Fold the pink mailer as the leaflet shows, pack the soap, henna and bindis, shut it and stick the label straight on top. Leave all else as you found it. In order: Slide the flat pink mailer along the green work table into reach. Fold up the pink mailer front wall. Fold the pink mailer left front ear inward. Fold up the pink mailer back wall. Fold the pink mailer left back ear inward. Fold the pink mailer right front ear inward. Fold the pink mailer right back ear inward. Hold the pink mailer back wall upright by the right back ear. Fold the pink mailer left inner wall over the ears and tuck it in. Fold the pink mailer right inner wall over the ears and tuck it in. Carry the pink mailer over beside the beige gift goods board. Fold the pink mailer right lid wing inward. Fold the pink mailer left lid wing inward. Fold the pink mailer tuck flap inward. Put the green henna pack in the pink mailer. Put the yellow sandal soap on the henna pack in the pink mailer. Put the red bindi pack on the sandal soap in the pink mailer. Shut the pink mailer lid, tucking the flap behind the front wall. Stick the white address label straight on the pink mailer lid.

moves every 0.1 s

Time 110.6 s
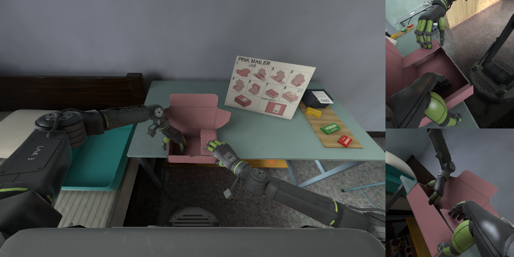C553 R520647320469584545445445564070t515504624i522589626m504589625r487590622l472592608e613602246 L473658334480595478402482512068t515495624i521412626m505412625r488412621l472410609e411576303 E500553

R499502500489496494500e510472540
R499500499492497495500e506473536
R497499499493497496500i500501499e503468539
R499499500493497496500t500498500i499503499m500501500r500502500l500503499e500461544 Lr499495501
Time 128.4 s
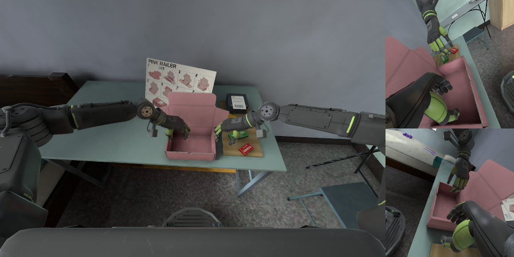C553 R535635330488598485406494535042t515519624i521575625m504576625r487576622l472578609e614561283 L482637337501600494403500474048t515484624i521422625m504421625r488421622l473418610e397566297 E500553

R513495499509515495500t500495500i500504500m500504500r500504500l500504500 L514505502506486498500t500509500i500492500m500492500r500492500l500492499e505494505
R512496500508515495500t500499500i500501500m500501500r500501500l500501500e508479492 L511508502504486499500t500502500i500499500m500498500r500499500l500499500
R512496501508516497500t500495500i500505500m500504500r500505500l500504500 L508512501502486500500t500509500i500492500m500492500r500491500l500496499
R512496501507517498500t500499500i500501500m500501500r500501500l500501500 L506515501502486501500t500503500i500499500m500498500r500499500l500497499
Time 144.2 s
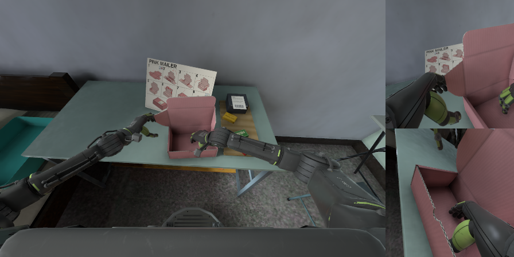C553 R506661338500600500437500578074t514505626i521596626m504593625r487597622l473597606e590601285 L455631348550579536504539408061t515491625i521414625m504416625r488415621l473413610e380594255 E500553

L517505473504494497500
L524504478504493497500i501503500
R505513496 L530501484504493497500i501501500r500503500l500503500
L533498493504493497500t500494500i501504501m500502500r500505500l500505500e533535492
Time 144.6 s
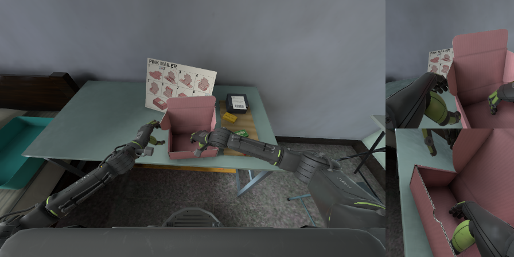C553 R507661338500600500437500578077t514502625i521596626m504593624r487597622l473597606e590601285 L464633341549574546516544412061t515491625i520413625m504416625r488416621l473415610e388608245 E500553

L534496502504492497500t500487499i501507500m500504499e537533499
L533495510504492496500t501480498i501511500m500506499r500501500l499500499
L532496515503493496500t501483497i501511499m500507499r500501500l499500499
L529497519504493497500t500507501i501501500m500501501
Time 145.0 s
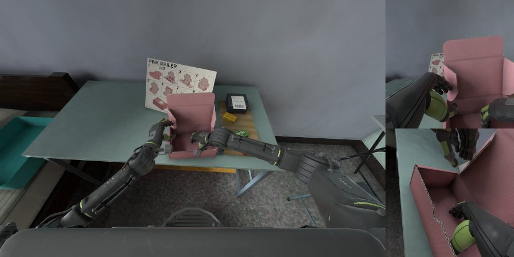C553 R506661338500600500437500578077t514502625i521596626m504593624r487597622l473597606e590601285 L476631345546569556529547417033t516471623i520425625m504423624r488419621l472418609e405621245 E500553

L526498523504492498500
L521500526504493498500i501495501e538513516
L516500526503495499500i501496501
L509500517
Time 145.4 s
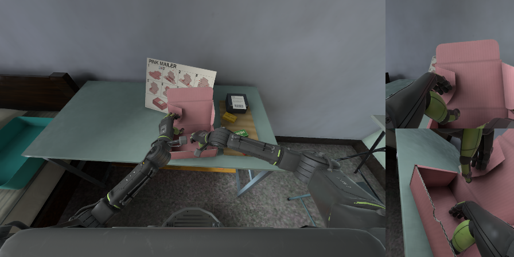C553 R506661338500600500437500578077t514502625i521596626m505593624r487597622l473597606e589601285 L482631355543565563538550422049t515485625i521421626m504421626r488420621l472418609e420627250 E500553

Li501497500
L501500501500500500500
L501499497
L502495480i500498500
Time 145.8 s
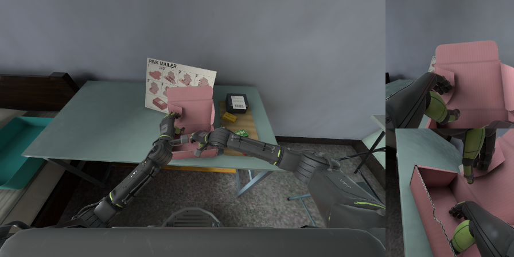C553 R506661338500600500437500578077t514502625i521596626m505593624r487597622l473597606e589601285 L483630355542565563538551423050t515486625i522420626m504421626r488420621l472418609e422627251 E500553

L502488463t500498500i499500500m500501500r500502500l500502500
L499477460498504499500t500494499i499504499m500502499
L497467467495509499500t500489498i500507499m500503499r500504500l500503500e468488500
L495460481492513500500t501482497i500510499m500506499e459479523
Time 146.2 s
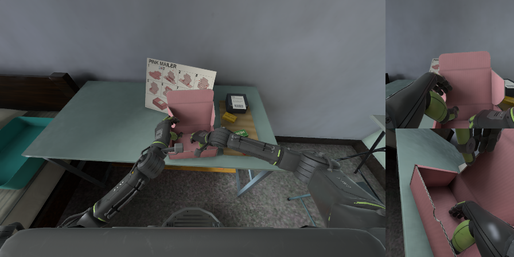C553 R506661338500600500437500578077t514503625i521596626m505594624r487597622l473597606e589601285 L483620340548567557533546418038t515478624i521425625m504423625r488423621l472421609e414626245 E500553

R504514497 L494457492491515500500t501484497i500509499m500506499r500504500l500504500e458471538
L493456499491517500500t501485497i500509499m500507499
L493457504490517501500t499509502i500499501m500502501r500504500l500505500
L493455509489516502500
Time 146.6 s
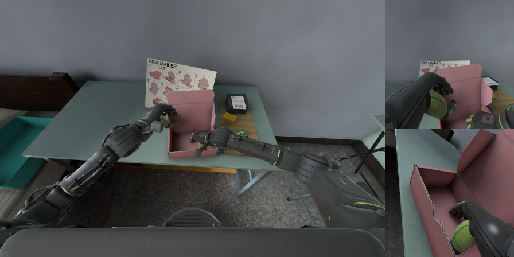C553 R506661338500600500437500578077t514502625i521595626m505593624r487597622l473597606e590601285 L480601339558574534511534407024t516469623i521432625m504430625r488427621l472425609e398612262 E500553

L495456513488514503500t499511503i500497501m500500501r500503500l500503500
L497461521487510505500
L500467528487506508500r500502500l500501500
L504476532488501511500i500501500m500501500
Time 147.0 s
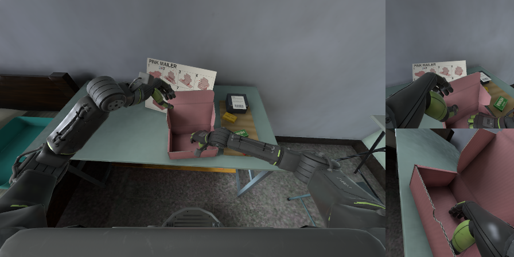C553 R506661338500600500437500578077t514502625i521595626m505593624r487597622l473597606e590601285 L479586348554583512497517401031t515476625i521430625m504430625r488430621l472427609e396594282 E500553

L507485535490496514500
L508491536491493515500
L507493533492493514500
L504496520495495509500
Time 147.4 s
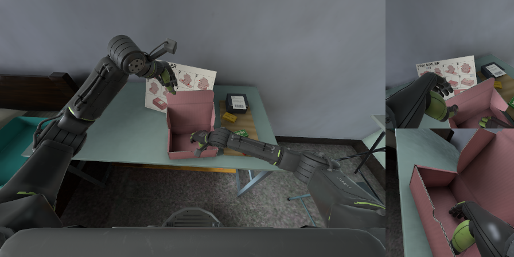C553 R506661338500600500437500578077t514501625i521595626m505592624r487597622l473597606e589601285 L481583362535594504503503400030t515476625i521431625m504431625r488430621l472427609e409582300 E500553

L502498507499498503500
L500499500
R505513495
hold
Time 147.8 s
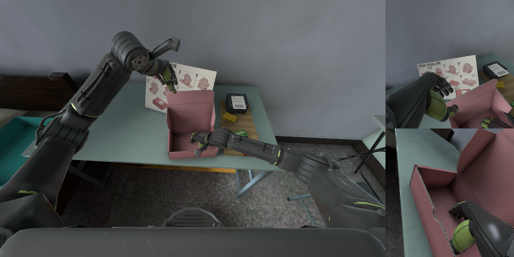C553 R506661338500600500437500578077t514502625i521596626m505593624r487597622l473597606e590601285 L481583362534594504504503400030t515476625i521431625m504431625r488430621l472428609e411581301 E500553

hold
hold
hold
L501500500
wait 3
L500507501499500500500t500496499i500501500m500501500r500502500l500503500
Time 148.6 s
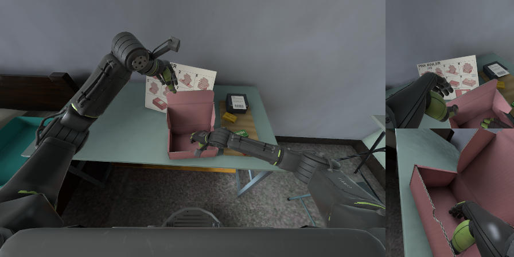C553 R506661338500600500437500578077t514502625i521596626m505593624r487597622l473597606e590601284 L481583362534594504504503400030t515476625i521431625m504431625r488430621l472428609e411581301 E500553

L500515502498499500500t501488497i500505499m500503499r500504500l500505500
L500520502498499500500t500494499i500502500m500501500
L501519502498499500500t501485496i500508498m500504499r500504500l500504500
L501519502498499500500t499502502i500503501m500504501e499505497
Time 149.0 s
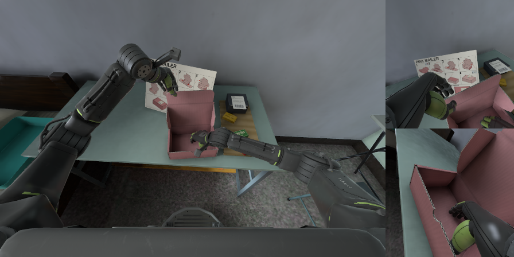C553 R506661338500600500437500578077t514502625i521596626m505593624r487597622l473597606e590601284 L481592364534594502506500400013t516463622i521437624m504434625r488435621l472433609e411584300 E500553

L501517502498499500500t500502501i500501500m500501500
L500510501t501489497i500506499m500504499
L500503500499500500500t500503501i500499500m500501500
hold
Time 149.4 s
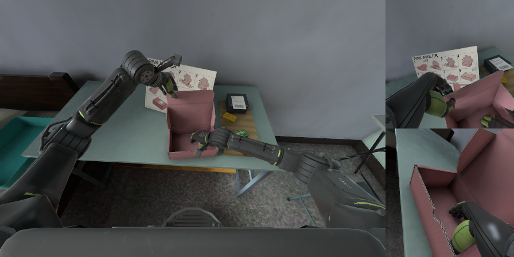C553 R506661338500600500437500578077t514502625i521596626m505593624r487597622l473597606e590601284 L480596364534594500506497400010t516463623i521439624m504437625r488436621l472434609e411585299 E500553

hold
L501499500
hold
Lt500495500i500504500m500505500r500505500l500504500
hold
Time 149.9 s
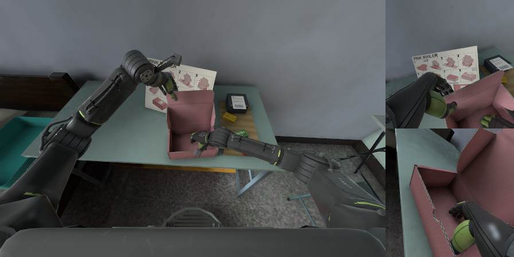C553 R506661338500600500437500578077t514502625i521596626m505593624r487597622l473597606e590601284 L480596364534594500506497400014t515467625i521438625m504439625r488439622l472436609e411585299 E500553

Lt500495500i500504500m500505500r500505500l500504500
Lt500495500i500504500m500505500r500505500l500504500
Lt500495500i500504500m500505500r500505500l500504500
Lt500495500i500504500m500505500r500505500l500504500
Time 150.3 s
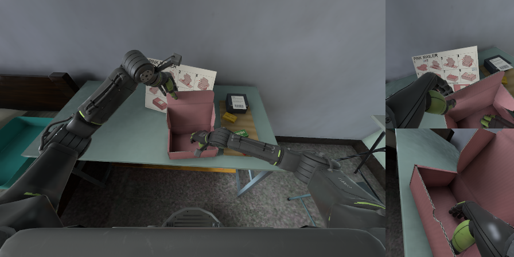C553 R506661338500600500437500578077t514502625i521596626m505593624r487597622l473597606e590601284 L480596364534594500506498400003t515462625i521443625m504444625r488444622l472441609e411585299 E500553

Lt500495500i500504500m500505500r500505500l500504500
Lt500499499i500504500m500500499r500502500l500504500
Lt500499499i500505500m500499499r500499500l500504500
Lt501483494i500506498m500505498r500503499l500506500
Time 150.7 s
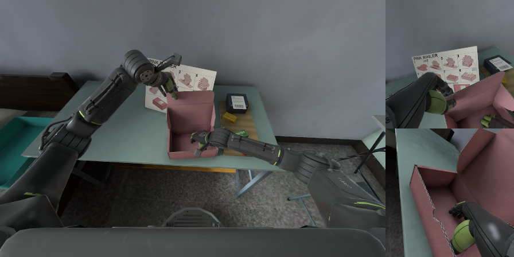C553 R506661338500600500437500578077t514502625i521596626m505593624r487597622l473597606e590601284 L480595364534594500506498400001t515462625i521447626m504445625r488446622l472446609e411585299 E500553

Lt503468485i499513493m500510496r500504498
Lt506458476i498519489m501512494r501506497
L501500499504500500500t506460477m501512494r501506497
L501499497511500501500t505461478
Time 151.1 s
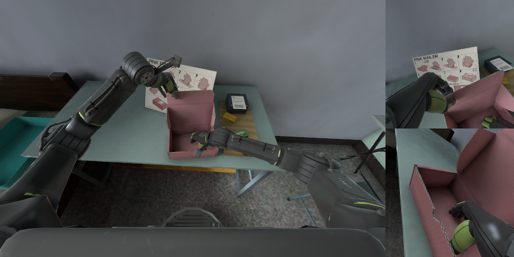C553 R506661338500600500437500578077t514502625i521596626m505593624r487597622l473597606e590601284 L480596364534594502506500400000t516458624i522447625m505447625r488447622l472450609e410586298 E500553

L501499495516500501500t505462478
L501499495518500501500
L501500495518499501500
L501500495518499501500i497522489m501513493
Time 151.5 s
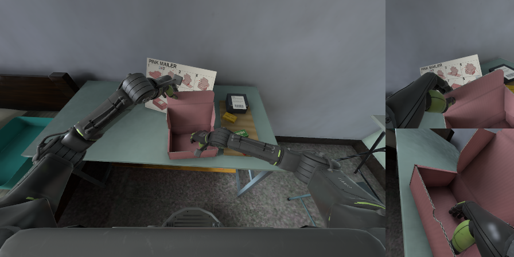C553 R506661338500600500437500578077t514502625i521596626m505593624r487597622l473597606e590601285 L480596363532590528506528404000t516457624i522445625m504446626r488447622l472450609e406591293 E500553

L502500494518500501500
L502501493518500501500
L502501493518500501500t504464479
L502502493518500501500
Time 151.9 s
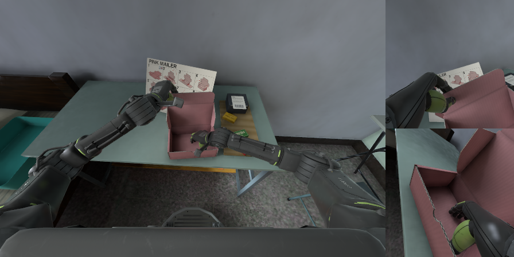C553 R506661338500600500437500578077t514502625i521596626m505593624r487597622l473597606e590601285 L480596361531580551505552415000t517457624i522444626m508446626r488447621l472450609e403598286 E500553

L502502493518500501500e495515481
L502502493519500501500m497514492e496516480
L502503493519500501500e499518479
L502504493519499501500e502520477
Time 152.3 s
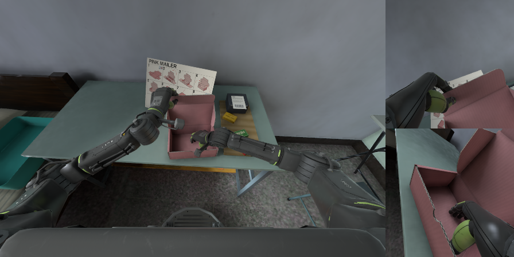C553 R506661338500600500437500578077t514502625i521596626m505593624r487597622l473597606e590601285 L481597359530565570504573431000t517457624i522444626m509447626r488448621l472450609e401604277 E500553

L502506493519499501500e504520475
L502508493519500501500i497524488m496515491e505520474
L502509493519500501500e507520474
L502511493519499501500t503465480e509519476
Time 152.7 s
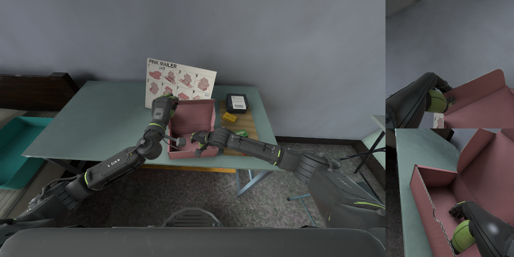C553 R506661338500600500437500578077t514502625i521596626m505593624r487597622l473597606e590601285 L481599356529544585502588453000t517457624i522444626m506446626r488447621l472450609e402612267 E500553

L502514494519499501500
L501518496518499501500
L501523499517499501500
R504514496 L501529502517500501500
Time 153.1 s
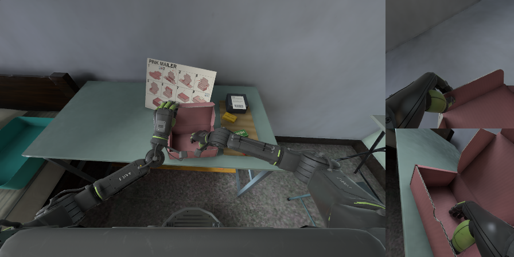C553 R506661339500600500437500578077t514503625i521596626m504594624r487597622l473597606e589601285 L481603354528523593501597476000t516456624i522444626m506446626r487446622l472450609e405618260 E500553

L501526503513500500500
L501516503
L501507502500500500500i497521489r501508496
hold
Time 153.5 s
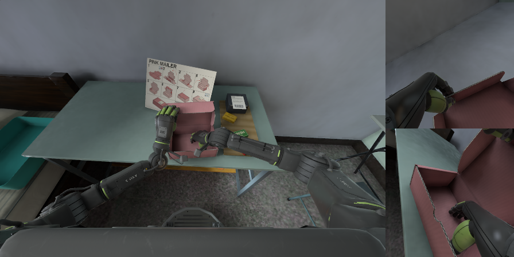C553 R506661338500600500437500578077t514502625i521596626m504593624r487597622l473597606e589601285 L481609354528511595500599489000t515458624i522447625m506446625r487446622l472450609e407618261 E500553

L501504502
hold
L501500501500500500500
hold
hold
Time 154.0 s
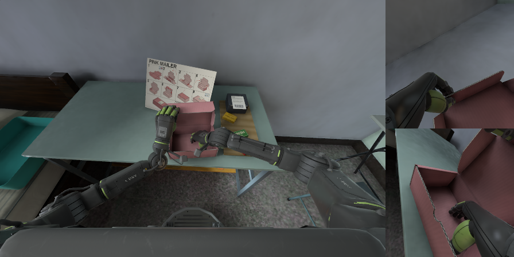C553 R506661338500600500437500578077t514502625i521596626m504593624r487597622l473597606e590601285 L481608354528510595499599490000t515458624i522447625m506446625r487446621l472450609e407618261 E500553

hold
L501500501500500500500r502506497l502500500
hold
hold
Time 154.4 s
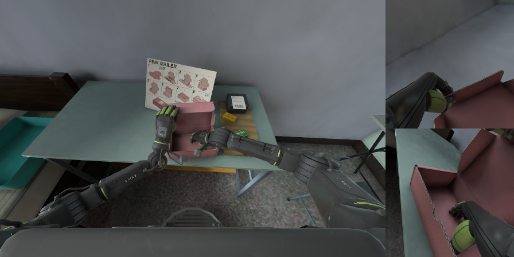C553 R506661338500600500437500578077t514502625i521595626m504593624r487597622l473597606e590601285 L481608354528510595499600490000t516458624i522446625m506446625r488446621l473450609e407618261 E500553

Lr500505498
hold
Lt502481492i498511495m499508496r500502499
Lt501500500i500501500m500501500r501500500l501500500
Lt500502500i500498500m501498500r500498500l500498500
Lt500504500i501496500m501496500r500496500l500497500
Lt500511500i500489500m500490500r500492500l501485500
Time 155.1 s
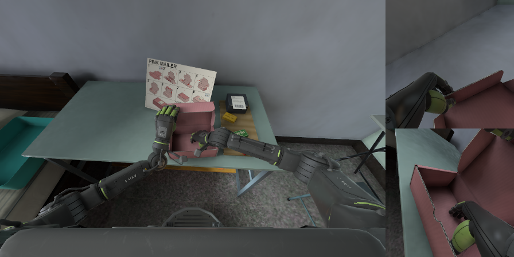C553 R506661338500600500437500578077t514502625i521595626m504593624r487597622l473597606e590601285 L481608354528510595499600490003t516460624i522443626m506443626r488443621l472448609e407618261 E500553

Lt500512500i500488499m499489499r500492500l501481500
Li499489499m499489499r500491499l502483499
L500500501i498494499m498493499r500490499l501493499
Lm499500500l500501500
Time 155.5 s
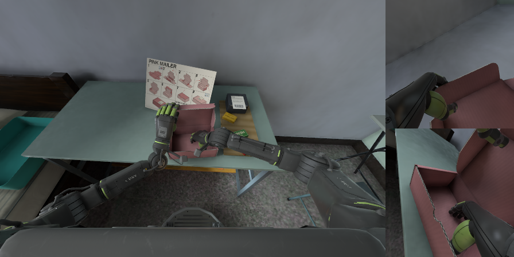C553 R506661338500600500437500578077t514502625i521595626m504593624r487597622l473597606e589601285 L481608354528510595499599490028t516472624i522428625m505430625r488432621l473429608e407618261 E500553

Lm499504500r500499501l499503501
Li499501500r500505501
Lt499500500i499502500m500503500
Li500504501m500503500
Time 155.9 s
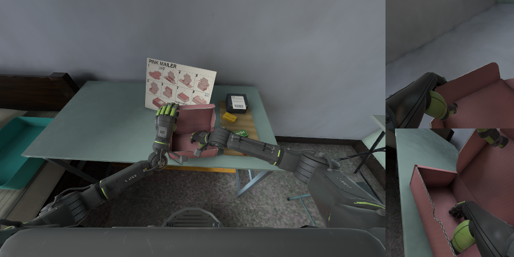C553 R506661338500600500437500578077t514502625i521595626m504593624r487597622l473597606e589601285 L481608354528510595499599490027t515472624i520429625m504433625r488432622l472432609e407618261 E500553

hold
Li501504501r499501500
Lm500502500
L500496492497500499500i501504500m500501500
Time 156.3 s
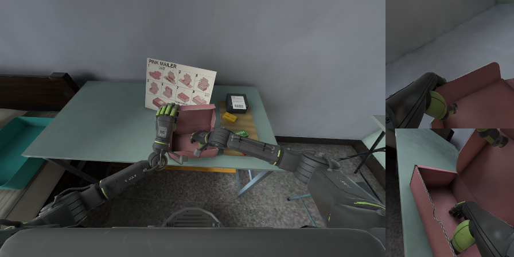C553 R506661338500600500437500578077t514502625i521595626m504593624r487597622l473597606e589601285 L481608354528510595499599490024t515472624i521432626m504435625r487434622l472432609e407618261 E500553

L500490477495499498500m500499500
L495485473492498499500t500502500i500500499m500497500r500497500l500498500
L488484481488497499500
L484485490485497499500t500504500i500496499m500496500r500496500l500496500
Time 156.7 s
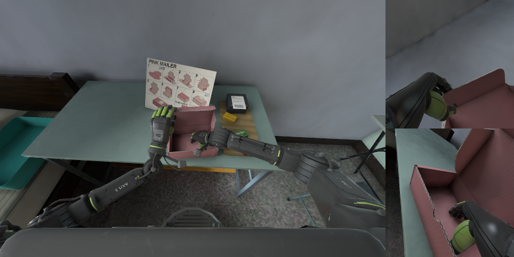C553 R506661338500600500437500578077t514502625i521595626m504593624r487597622l473597606e589601285 L478603345526522594502597477026t515474624i521433625m504433625r487432622l472431609e403618253 E500553

L482487496483496499500i500497500
R505502495 L483489500483496499500t500504500i500496500m500496500r500496500l500496500
R505482494 L484490502483497499500
R503460494 L485491502483498499500t500504500i500496500m500496500r500496500l500496500
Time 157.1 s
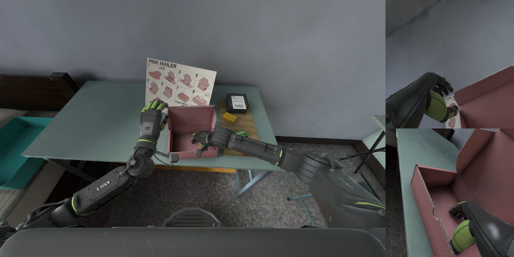C553 R507658336501600499437501578082t515499625i521596626m504597625r487597622l473597606e591600284 L471599344522544587505588454034t514478624i521429625m504429625r487428622l472426609e397615251 E500553

R501447492t500497500i500501500 L486491501483499500500
R505454481500501500500t500498500 L487491501482499500500t501504500i500496500m500496500r500496500l500496500
R512467470500503500500 L489491503482500501500e486477525
R524480468500504500500t501502500m500499500r500498500l500499501 L492492504482501501500t500504500i500496500m500496500r500496500l500496500e487475527
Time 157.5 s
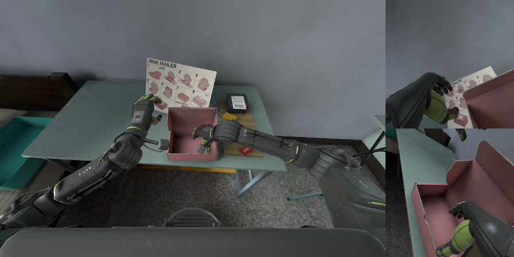C553 R510640329500600500439500579084t514497625i521597626m504597625r487597622l473597606e598595283 L465596345521565573506574433042t515482624i521425625m504424625r487424622l472422610e391607259 E500553

R537490477500505500500t501510501i500496500m500497500 L494492505482502501500
R546497488500506500500t500503500i500497500m500495500r500496500l500497501e537482474 L495492505482503501500t500505500i500496500m500496500r501496500l500496500
R548499497500505500500t500502499i500497499r500496500 L495493505483503501500
R548499504500505500500t500501499i500497499m500495500r500496500l500496502 L495493506483503501500t500504500i500496500m500496500r500496500l500496500
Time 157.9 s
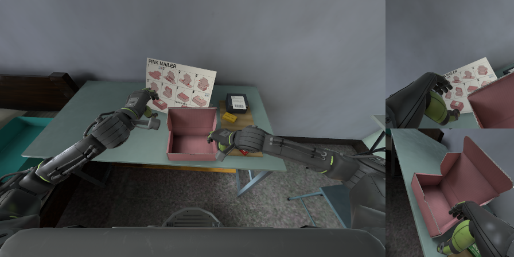C553 R527637323500600501446499584075t515502625i521593626m504592625r487593622l473594607e612588273 L462594347522582553502554416051t515486624i521421625m504420625r488419622l472418610e387597269 E500553

R548500509500505500500t500503500i500496500r500496500 L495493506483503501500
R547500517500506500500m500499500r500496500l500497501 L495493506482503501500t500504500i500496500m500496500r500496500l500496500
R543501525500506500500t500509500i500495500m500498500 L496493506482504501500
R537502533501506500500t500502500i500497500m500497500l500499500 L496493507483504501500t500504500i500496500m500496500r500496500l501498500
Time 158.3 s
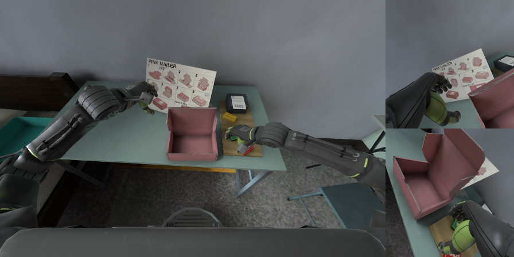C553 R547638330500600501453499588067t515507625i521589625m504589625r487588622l473590609e621580264 L460592349522593529497530405059t515490624i521416625m504416625r488415622l472413610e388589278 E500553

R531502539501507500500t500506500i500496500 L496493507483504501500t500503500l501498500
R527502543501507500500t500498500i500499500 L497495505487503500500
R524502544501507500500t500498500i500501500 L498497501494501500500
R518501534501505500500i500501500
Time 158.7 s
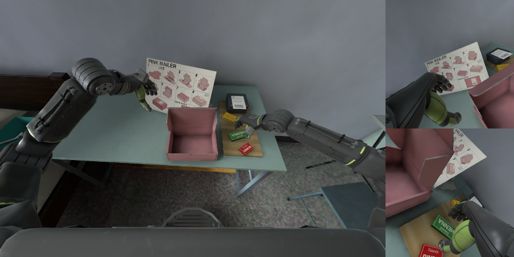C553 R560639348499600501462498593063t515508625i521586625m504587625r487588622l473590609e619580267 L459590350522597510492512401065t515493624i521414625m504413625r487413622l473412610e390584284 E500553

R508500515
hold
hold
L500499499
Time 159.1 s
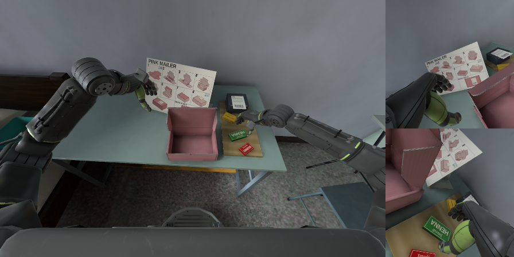C553 R562640353500600502464498593064t515507625i521587625m504587625r487588622l473590609e618580269 L459590350522597510493512401065t515493624i521414625m504413625r487413622l473412610e390584284 E500553

hold
hold
R498499499 L498499499
hold
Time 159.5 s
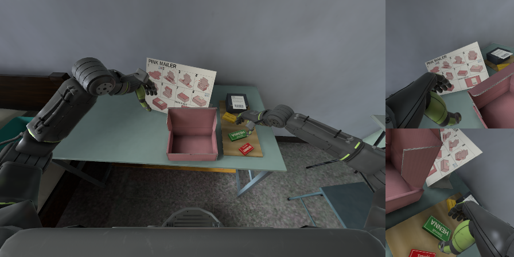C553 R562640352500600502464498593064t515507625i521587625m504587625r487588622l473590609e618580269 L459590350522597510493512401065t515493624i521414625m504413625r487413622l473412610e390584284 E500553

R499499498
L500499499
hold
R500501500500501500500r500499500
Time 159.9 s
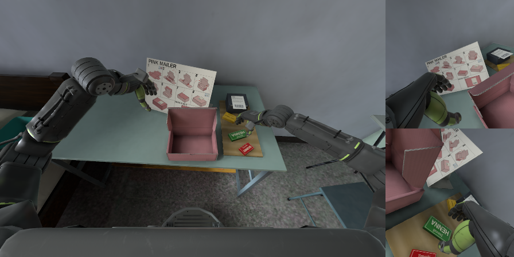C553 R562640352500600502464498593064t515507625i521587625m504587625r487588622l473590609e618581269 L458590350522597510493512401065t515493624i521414625m504413625r487413622l473412610e390584284 E500553

R500512504500503500500
R499523507499505501500e491510507
R500529506500505501500e490512506
R500529503500503500500e491512504
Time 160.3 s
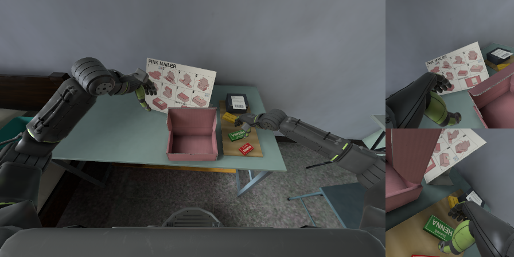C553 R562649355499600501469498595064t515507625i521587625m504587625r487587622l473590609e615584271 L459590350522597510493512401065t515493624i521414625m504413625r487413622l473412610e390584284 E500553

R500523499
R500515498
R500512498
R499511499
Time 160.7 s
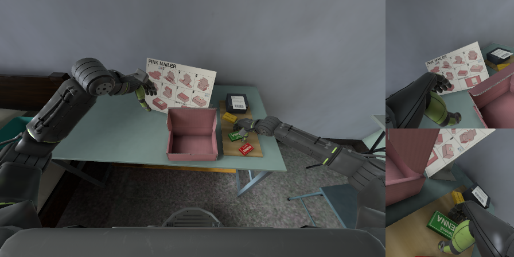C553 R562657355499600501470499595064t515507625i521587625m504587625r487587622l473590609e613588271 L459590350522597510493512401065t515493624i521414625m504413625r487413622l473412610e390584284 E500553

hold
R500501499
hold
Rt500511500i500488500m500488500r500488500l500486501
